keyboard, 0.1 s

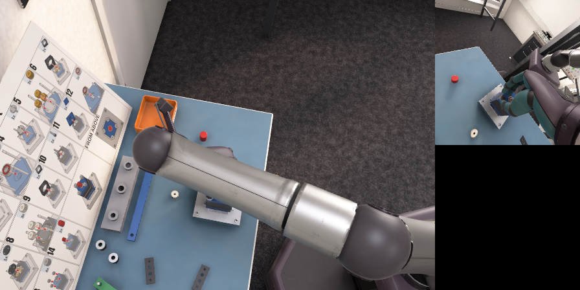R 38 806 309, -1 100 1, 97 1 22, 16, tips 15 32 124, 24 62 125, 7 63 125, -10 40 66, -21 39 59. Base. Camera 925, 5 91 42, 100 -6 0

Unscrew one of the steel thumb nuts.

> e1
